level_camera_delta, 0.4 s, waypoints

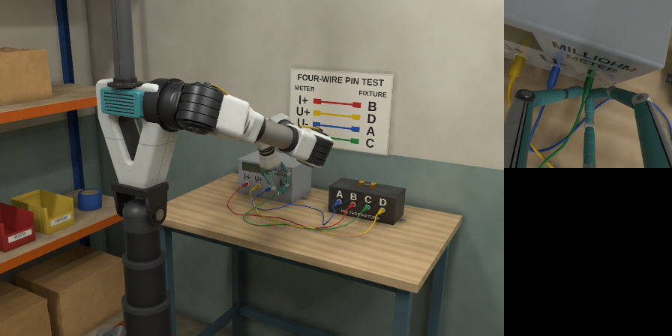R 105 661 1910, 25 89 38, 72 9 -69, 6, tips 0 -15 199, 6 5 199, -3 5 197. Base. Camera 716, 0 28 96, 100 0 0

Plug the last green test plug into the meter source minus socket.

R500499500500500500521t500491500i511505500m486505502 B500500500
